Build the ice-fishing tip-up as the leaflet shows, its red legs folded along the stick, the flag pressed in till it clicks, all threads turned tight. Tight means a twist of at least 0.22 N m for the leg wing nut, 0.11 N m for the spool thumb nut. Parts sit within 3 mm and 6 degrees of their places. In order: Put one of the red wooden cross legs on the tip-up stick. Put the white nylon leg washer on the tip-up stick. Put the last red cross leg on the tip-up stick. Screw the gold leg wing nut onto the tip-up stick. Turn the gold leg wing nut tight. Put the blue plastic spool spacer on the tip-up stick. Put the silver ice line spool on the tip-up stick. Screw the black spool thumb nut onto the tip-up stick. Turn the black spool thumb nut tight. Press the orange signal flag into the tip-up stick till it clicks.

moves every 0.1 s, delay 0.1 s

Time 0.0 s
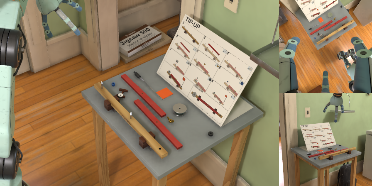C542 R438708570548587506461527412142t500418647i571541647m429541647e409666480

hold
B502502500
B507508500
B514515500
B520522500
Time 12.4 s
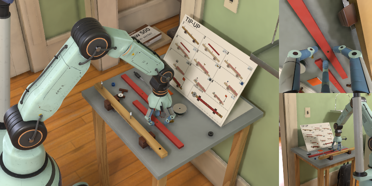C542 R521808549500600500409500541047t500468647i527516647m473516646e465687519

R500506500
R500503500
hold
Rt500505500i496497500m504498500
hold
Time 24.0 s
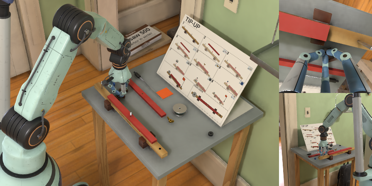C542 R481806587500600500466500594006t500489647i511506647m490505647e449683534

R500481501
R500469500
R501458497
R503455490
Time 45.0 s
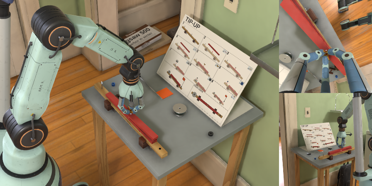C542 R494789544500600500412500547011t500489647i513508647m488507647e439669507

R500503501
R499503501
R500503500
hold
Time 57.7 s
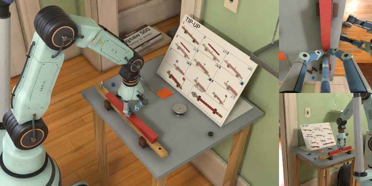C542 R493791545500600500400500506010t500488647i513507647m490506646e441670508

R501500499500551500500
R501500499500550500500t500506497i490495495m506497497
R500500499500550500500m507496497
R500500499501551500500i489494494m507496496
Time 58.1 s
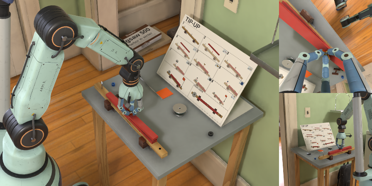C542 R493791545500600500426500567010t500488647i513507647m490506646e441670508

R500500499500551500500t500507497
R500500499500551500500
R499501499500551500500t500505497i490495495m505497497
R499501499500550500500
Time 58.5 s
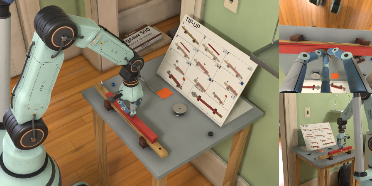C542 R494791544500600500494500600008t500488647i514507647m493505645e441670508

R498501499500550500500
R498500500500551500500
R498500500500547501500
R498501501500530501500t500500499i494499497m497501501
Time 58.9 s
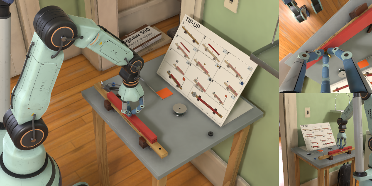C542 R494791544500600500565500576008t500488646i515506647m494504644e440670508

R498501502500510500500t500490500i503505499m487507503
Rt500484500i509509499m480510503
Rt500482500i510510499m482510502
Rt500483501
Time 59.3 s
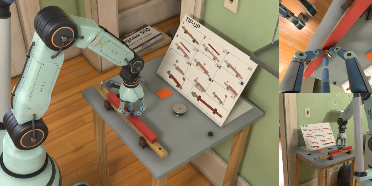C542 R494792544500600500577500564026t500480645i520511647m482511646e441670508

Rt500489501i504503500
Rt500498500
Rt500502500
Rt500504500
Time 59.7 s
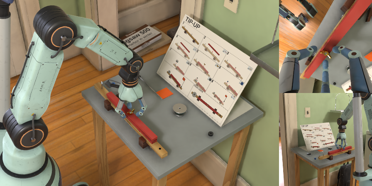C542 R493792544500600500577500564046t500467646i526515646m474515646e440670508

hold
hold
hold
R499487502
R497476508
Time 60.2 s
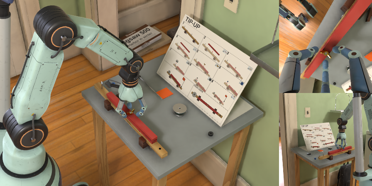C542 R493791544500600500577500564044t500470646i526515646m474515646e439669507

R492480524500497500500
R487489540500493500500t500505500i496498500m504498500
R485496548500491500500
R483499550500490500500i496497500m504498500
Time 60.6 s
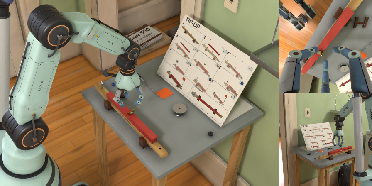C542 R489783557501600500572500569041t500472646i525515646m475514646e438669510

R483500550500489500500t500504500i496497500m504498500
R483500551501488501500t500501500i499499500m502499500
R484501551501488501500t500506498i492495497m508495497
R484501550501489500500t500502500i498499500m502499500
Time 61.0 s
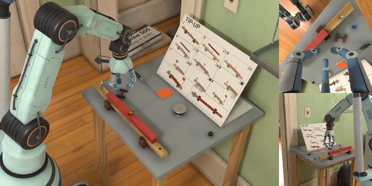C542 R482783576500600499561500579032t500476646i521512646m479512646e440672518

R484502549501489500500t500507497i491495496m509495496
R484506548501489500500t500498501i502501501m498501501
R487520540501489500500t500505498i493496497m507496497
R490534529501489501500t500497502i504502502m496502502
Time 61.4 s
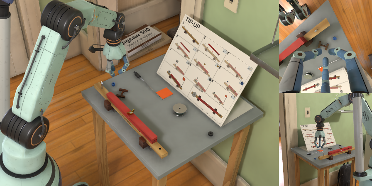C542 R475784598501600499547500588020t500481645i515509644m485509644e442678531

R495540516501492501500i503502502
R499539505501495500500
R500529500
R500518500
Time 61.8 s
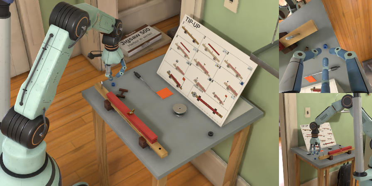C542 R473801607500600500535501594026t500479646i518510646m482510646e445687542

R500509499
R500502499
hold
hold
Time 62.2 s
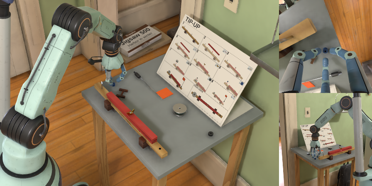C542 R473805607500600500535500594027t500479647i519511647m481511646e446689544

hold
R500506500
R501512499
R501511499
R500507500
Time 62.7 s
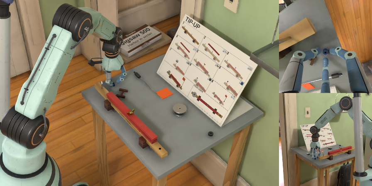C542 R473808606500600500535500594027t500479647i519511647m481511646e447690545

hold
R500501500
Rt500505500i496498500m503498501
hold
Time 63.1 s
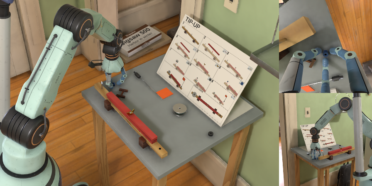C542 R473810606500600500535500594026t500479647i518511647m481511646e447691546

Rt500505500i496497500m504498500
Rt500505500i495497500m505497500
Rt500505500m505497500
Rt500505500i495497500m505497500
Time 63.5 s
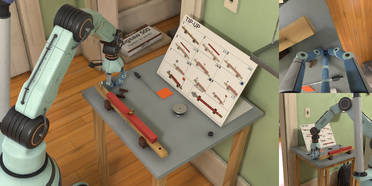C542 R473810606500600500535500594015t500485647i514508647m486508647e447691546

Rt500503500i495497500m505497500
Rt500503498i495497497m504497497
R500500500m505497497
R500497500
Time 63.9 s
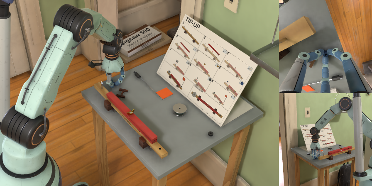C542 R473810606500600500535500594012t500487647i512507647m487507647e447690546

R500493500
R500486500i496498498m504498498
R500478500500499500500
R500466500499497500500
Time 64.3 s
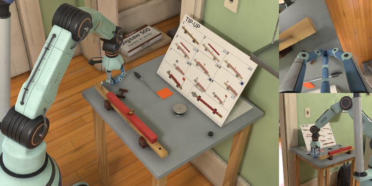C542 R473804606500600500535500594012t500487646i512507646m487507647e446688543

R499454500500495500500
R497450496500494500500
R494452490499493500500
R488462479499493500500
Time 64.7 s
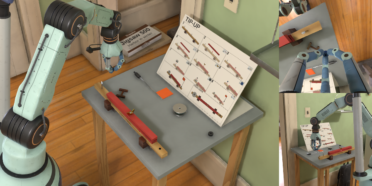C542 R472785605500600500527500596012t500487646i512507646m487507647e442682537

R481476468500493500500
R479492465500494500500
R481505469499495501500
R489512482
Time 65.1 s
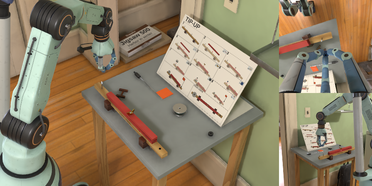C542 R464777592501600501518499598012t500487646i512507646m487507647e436672523

R496513493
R499508499
R500503500
R500500500
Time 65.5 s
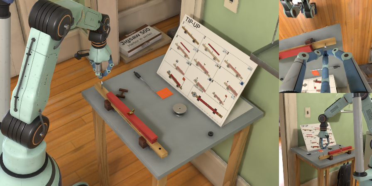C542 R462781588500600500516500599012t500487646i512507646m487507647e435671521

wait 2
R499508499
R498515498
R499514499
R499510499
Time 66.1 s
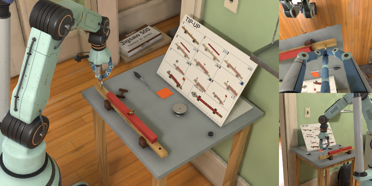C542 R461785588500600500516500599012t500487646i512507646m487507647e436672522

R500507499
R501505500
R502503501
R501503501
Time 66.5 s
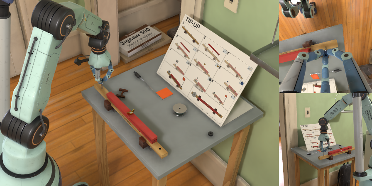C542 R461788588500600500516500599012t500487646i512507646m487507647e436673524

R500503500
R500503499
R500502500
hold
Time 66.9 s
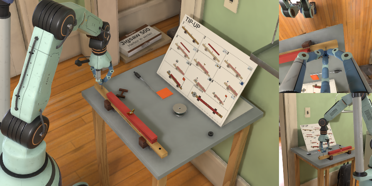C542 R462789588500600500516500599012t500487646i512507646m487507647e437673524

Rm505498497
hold
hold
R500507500
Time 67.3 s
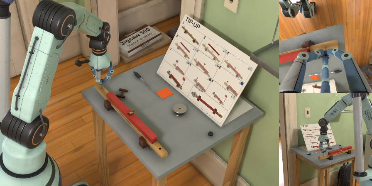C542 R462790588500600500516500599012t500487646i512507647m488507646e437673525

R500514500
R500517500
R500516500
R500513500
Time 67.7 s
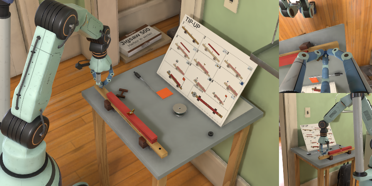C542 R462794588500600500516500599012t500487646i512507647m488507646e438675527

R500508500t500502499i497498499m503499499
R500504500t500501500i499499500m501500500
Rt500499500i501501500m499501500
Rt500497500i503502500m497501500
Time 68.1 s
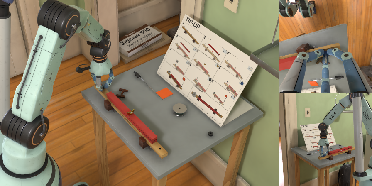C542 R462798588500600500516500599012t500487646i513507647m488507646e439676529

Rt500495500i505503500m496502500
Rt500492500i507504500m494503500
Rt500494500i507505500m496503500
hold
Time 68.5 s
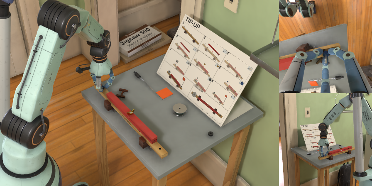C542 R462798588500600500516500599021t500482647i516509646m484509647e439676529

Ri502502500
Ri499500500
hold
hold
R500487500t500487500i510506500m489506500
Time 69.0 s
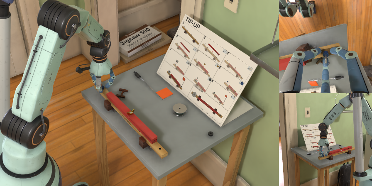C542 R462798588500600500516500599028t500478646i520512646m481511647e439676529

R502473500t500479500i517510500m482510500
R511466497
R522467494t500490500
R536479490
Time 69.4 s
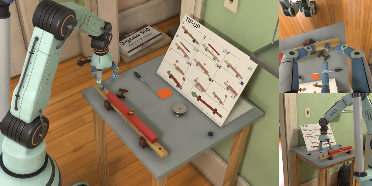C542 R466785587500600500516500599066t500458647i535521646m465520647e437673522

R547493487
R551500487
R551500487
R551500486
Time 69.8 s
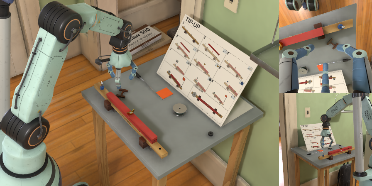C542 R485783582499600500516500599068t500458647i536521646m464521647e442674522

R551501486
R551501486
R551500487
R551500486
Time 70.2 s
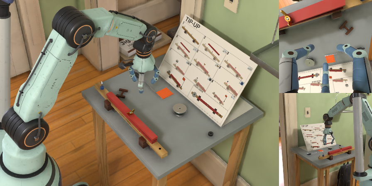C542 R508783576499600500516500599068t500458647i536521646m464521647e451679523

R551501486
R551501487
R549504487
R544515488
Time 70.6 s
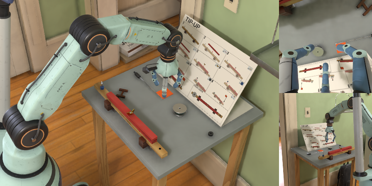C542 R531783569499600500516500599068t500458647i536521646m464521647e462688525

R536528490
R521536495
R508538499
R501530500
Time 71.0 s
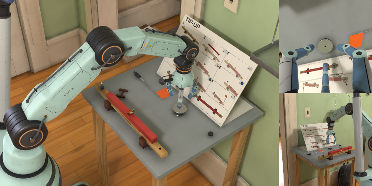C542 R544796566499600500516501599068t500458647i536521646m464521647e473700526

R500519500
R500508500
hold
hold
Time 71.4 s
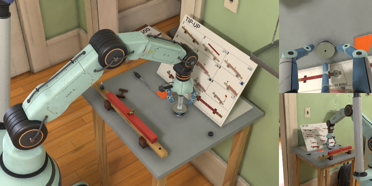C542 R544803566500600500516500599068t500458647i536521646m464521647e476703527

hold
R500501500
hold
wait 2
R500508500
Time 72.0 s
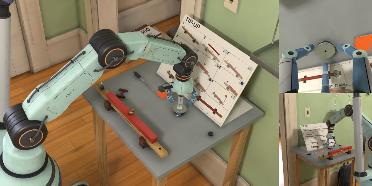C542 R544803566500600500516500599068t500458647i536521646m464521647e476703527

R500516500
R500516500
R501510500
R500505500
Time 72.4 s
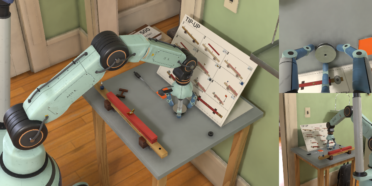C542 R544809566500600500516500599068t500458647i536521646m464521647e477705528

R500502500
hold
Rt500505500i496497500m504497500
hold
Rt500505500m504497500
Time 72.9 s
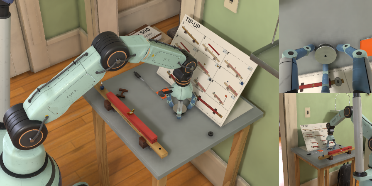C542 R544810566500600500516500599067t500458647i536521646m464521647e477706528

Rt500505500i496498500m505498500
Rt500505500i496498500m505498500
Rt500505500i496498500m505498500
Rt500505500i496498500m504497500
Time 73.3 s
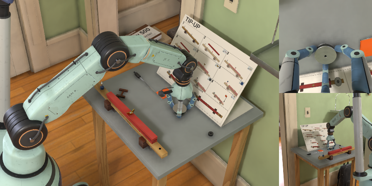C542 R544810566500600500516500599055t500465647i531518646m469518647e477706528

Rt500505500i496498500m504497500
Rt500505500i496498500m504497500
Rt500503500i496497500m504498500
Rt500500499i500499500m505497500
Rt500504498i496498498m504498498
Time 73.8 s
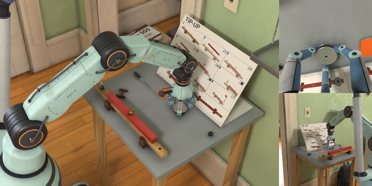C542 R544810566500600500516500599045t500470647i528516647m474515647e477706528

R500500500t500505498i495498498m505497498
R500497500m504498498
R500493500
R500486500
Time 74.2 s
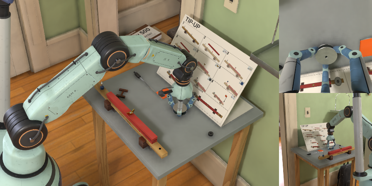C542 R544809566500600500516500599044t500471646i527516646m474515647e477705528

R500478500i496497499
R499464500
R496454501
R488451503
